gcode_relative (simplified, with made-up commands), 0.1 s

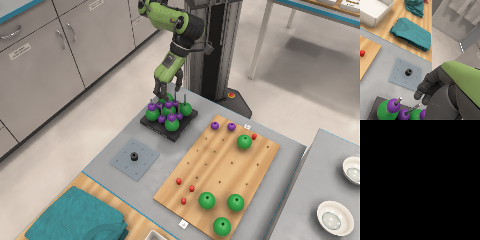R 427 -388 162, -2 5 -100, 38 -92 -5, 37, tips 15 21 124, 24 73 125, 6 73 125, -10 40 66. Base. Camera 1054 -571 843, -59 20 -79, 33 94 0

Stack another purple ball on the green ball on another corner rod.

G91 G1 X5.5 Y9.4 Z-0.4 A0.3 B0.0 C4.1 S37.7
